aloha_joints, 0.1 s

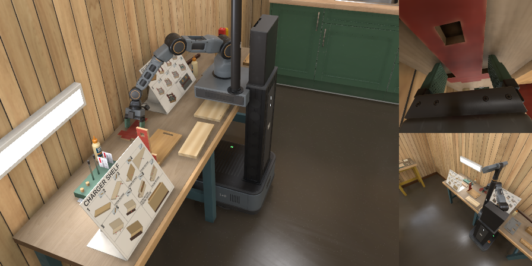R joints -50 66 71 30 29 -66, 417 493 20, -1 37 -93, -100 -2 0, 80. Torso joints 561. Base. Camera -662 1926 1305, 34 -71 -61, -92 -40 -5
[-0.869, 1.156, 1.244, 0.530, 0.511, -1.153, 0.85, 0.561, 0.000, 0.000, 0.000]

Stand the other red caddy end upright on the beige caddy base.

[-0.869, 1.157, 1.241, 0.529, 0.512, -1.151, 0.43, 0.561, 0.000, 0.000, 0.000]
